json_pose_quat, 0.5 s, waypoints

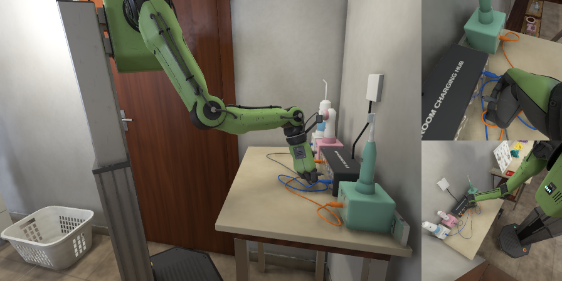R 516 -358 27, 59 12 -80, -57 -64 -52, 2, tips 17 34 107, 18 56 109, 6 44 66, -10 42 59. Base. Camera -56 -829 373, 37 89 -27, 91 -40 -9
{"arm": {"position": [0.516, -0.358, 0.027], "rotation": [0.183, -0.867, 0.384, -0.259], "gripper": 0.002, "thumb": [0.017, 0.034, 0.107], "index": [0.018, 0.056, 0.109], "middle": [0.006, 0.044, 0.066], "ring": [-0.010, 0.042, 0.059]}, "base": [0.000, 0.000, 0.000]}

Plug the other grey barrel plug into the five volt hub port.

{"arm": {"position": [0.521, -0.362, 0.028], "gripper": 0.000, "thumb": [0.017, 0.039, 0.105], "index": [0.019, 0.051, 0.106], "middle": [0.006, 0.044, 0.065], "ring": [-0.010, 0.042, 0.058]}, "base": [0.000, 0.000, -0.001]}
